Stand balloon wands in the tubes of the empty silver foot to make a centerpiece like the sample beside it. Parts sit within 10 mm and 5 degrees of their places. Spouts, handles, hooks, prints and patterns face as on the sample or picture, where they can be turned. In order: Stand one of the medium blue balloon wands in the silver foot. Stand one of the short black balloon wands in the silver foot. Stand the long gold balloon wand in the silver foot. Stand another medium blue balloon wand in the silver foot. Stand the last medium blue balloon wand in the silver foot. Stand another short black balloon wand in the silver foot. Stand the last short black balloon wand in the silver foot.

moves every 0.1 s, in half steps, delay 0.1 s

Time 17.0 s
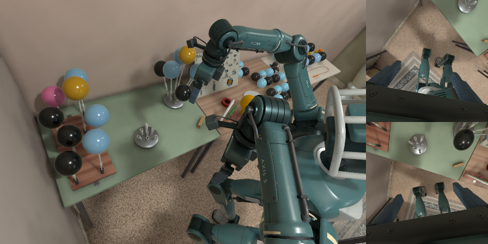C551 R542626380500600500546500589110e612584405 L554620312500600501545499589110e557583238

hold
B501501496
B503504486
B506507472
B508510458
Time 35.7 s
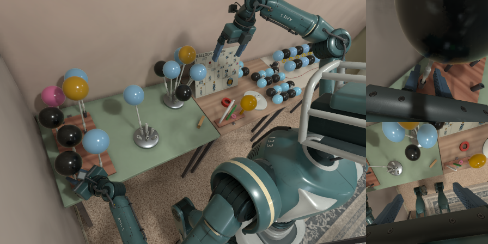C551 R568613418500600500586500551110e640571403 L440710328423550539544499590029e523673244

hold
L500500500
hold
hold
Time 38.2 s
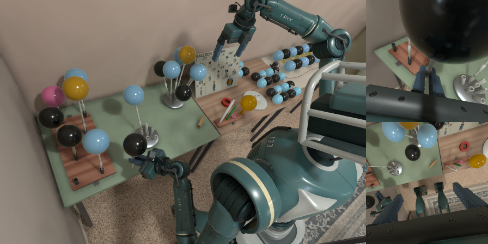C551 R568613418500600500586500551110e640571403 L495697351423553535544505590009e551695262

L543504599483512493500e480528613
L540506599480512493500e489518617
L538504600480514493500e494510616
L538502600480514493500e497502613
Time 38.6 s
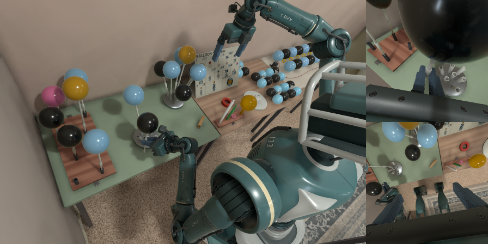C551 R568613418500600500586500551110e640571403 L503698371428561534552514584009e548699282

L539502598480514493500e499492609
L537500594482514495500
L534500587485512494500
L529498570486510495500
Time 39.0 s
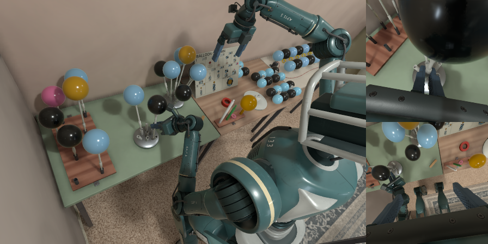C551 R568613419500600500586500551110e640571403 L513698395435569531562524574009e548697311

L523498548490508498500
L512500525
L504500508
hold
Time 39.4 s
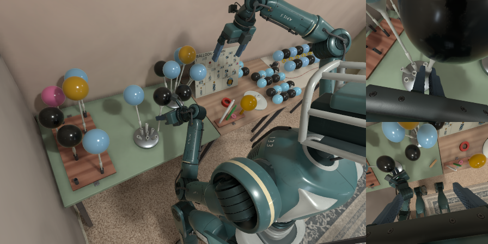C551 R568613418500600500586500551110e640571403 L516697401437571530565527571009e549695318

hold
L484500513
L465500529
L455502539
L455500544
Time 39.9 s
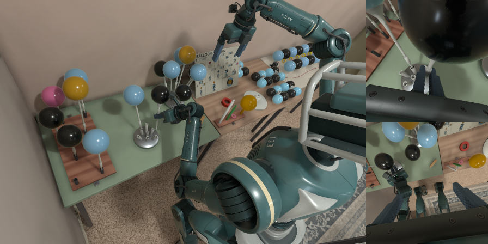C551 R568613418500600500586500551110e640571403 L512697405437572530565527571009e548693321

L459500537501502498500
L468502529
L476510517
L485516507
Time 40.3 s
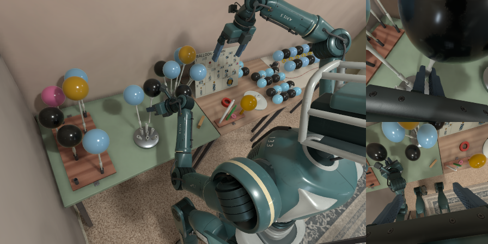C551 R568613419500600500586500551110e640571403 L503698413438572531566526571009e543689327

L494520498
L499520492
L502520490
L502522490
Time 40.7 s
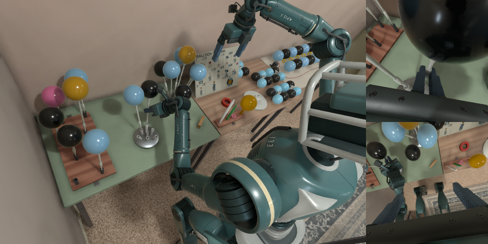C551 R568613419500600500586500551110e640571403 L502702413438572531566526571009e544690325

L501526488
L502528487
L502526490
L501518491
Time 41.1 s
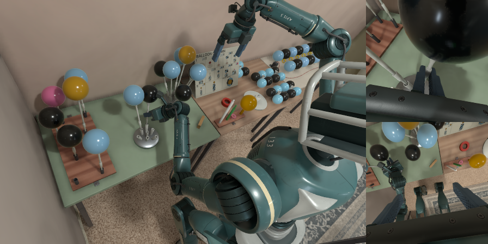C551 R568613419500600500586500551110e640571403 L502708410438572531566526571009e544692322

L501510496
hold
hold
L500502500500498500519
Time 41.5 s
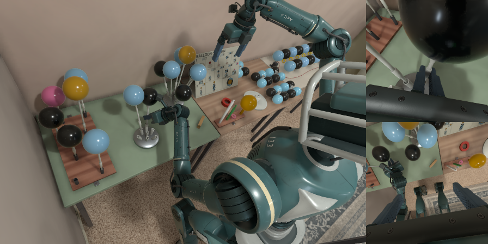C551 R568613418500600500586500551110e640571403 L502710409438572531566526571009e545693320

hold
L500502500500500500500
hold
hold
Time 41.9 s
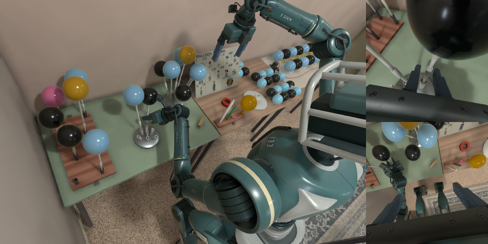C551 R568613419500600500586500551110e640571403 L502710409437572530565527571028e545693320

L500500500
L503500500
L515494493e500504493
L529490483e506508487
L535486471e513512478
L534482458
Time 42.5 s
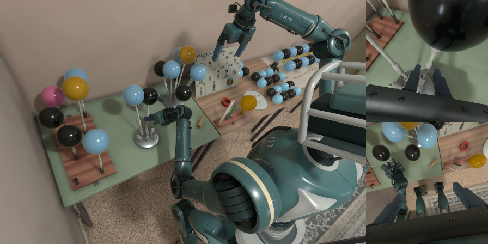C551 R568613419500600500586500551110e640571403 L505709407437572531565527571028e546694319

L513482440502498501500
L483486427504494501500
L454490423506492502500
L431492427509490504500
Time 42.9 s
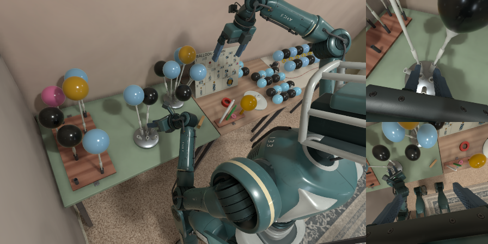C551 R568613419500600500586500551110e640571403 L508705395437571531564525573028e547697309

L417494437514488505500
L408498450515486506500e469498447
L403500464517484507500e469494461
L396502474521482508500e474494474
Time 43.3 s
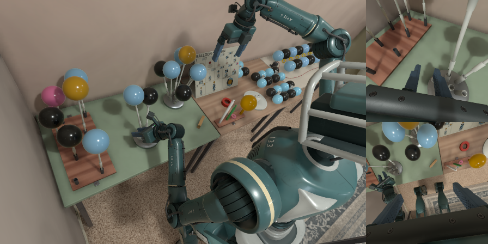C551 R568613418500600500586500551110e640571403 L490704381432566532556520580028e541698295

L394504487523482509500e477492491
L395504497521482508500e475492507
L395506507521484508500e472490522
L398508516520486507500e473486532
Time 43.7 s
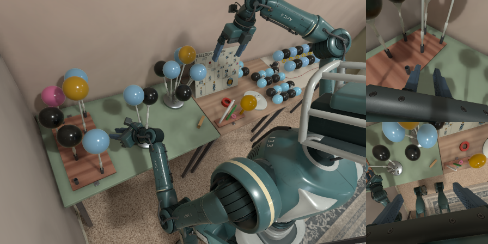C551 R568613419500600500586500551110e640571403 L463706377423556531542507591028e534696294

L403510523515488506500e468482541
L414512528511492505500e467480543
L431512525508496503500
L449510520
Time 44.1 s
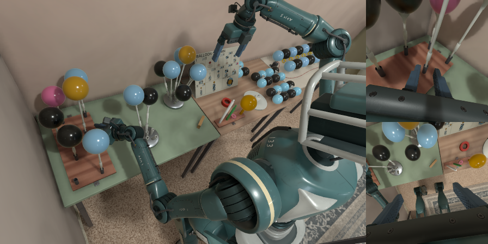C551 R568613419500600500586500551110e640571403 L443708383418549531534498594028e527692303

L461508517
L469506513
L483504507
hold
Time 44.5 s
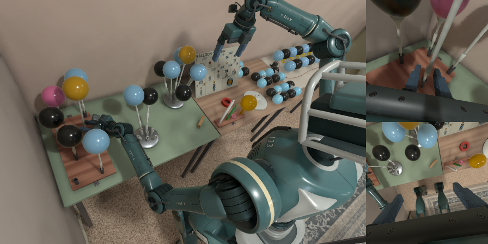C551 R568613419500600500586500551110e640571403 L435710385418549531534497594028e524689307

hold
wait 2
L502500501500500500478
hold
L500500500
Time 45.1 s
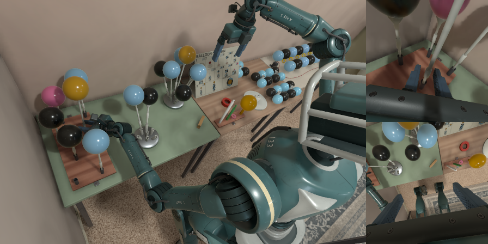C551 R568613419500600500586500551110e640571403 L435710386418549531534497594028e523689307

hold
hold
hold
L500498500500500500496
L500484500
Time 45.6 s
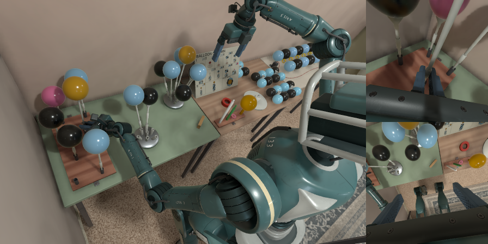C551 R568613419500600500586500551110e640571403 L435710386418549531534497594009e523689307

L500466500
L500452500
L501450498
L512464496
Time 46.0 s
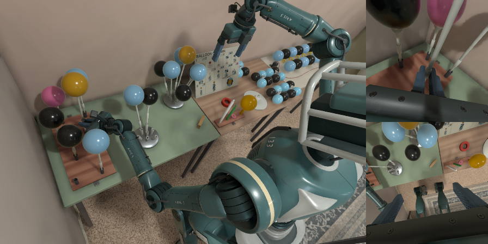C551 R568613419500600500586500551110e640571403 L435702386418549531534497594009e522688307

L528480495
L554492496
L577496495
L592500494e545526478
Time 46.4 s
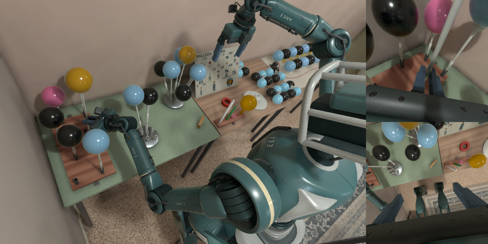C551 R568613419500600500586500551110e640571403 L444698385418549531534497594009e528692304

L601500492e550526477
L605502493e555526480
L605502493500498500500e558522484
L604500495
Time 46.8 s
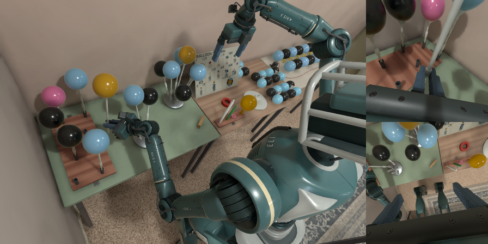C551 R568613419500600500586500551110e640571403 L463698383418549531534497594009e536696300

L604498498
L605498500
L605494503498500499500
L605490508e551506507
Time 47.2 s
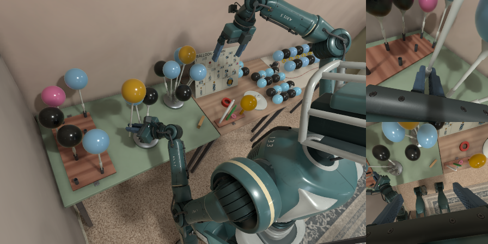C551 R568613419500600500586500551110e640571403 L487697382418549531534498594009e550700298

L603486514e535502512
L597488519498500499500e513498519
L589490519e491496523
L571496513498500499500e485496518
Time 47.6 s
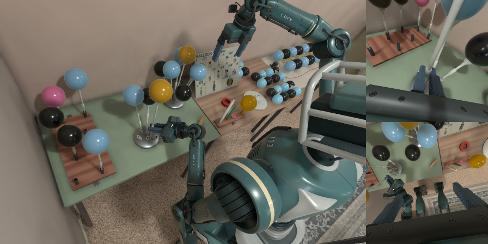C551 R568613419500600500586500551110e640571403 L512694385419549530534499594009e557700301

L550502506e496498512
L526502501e504500505
hold
hold
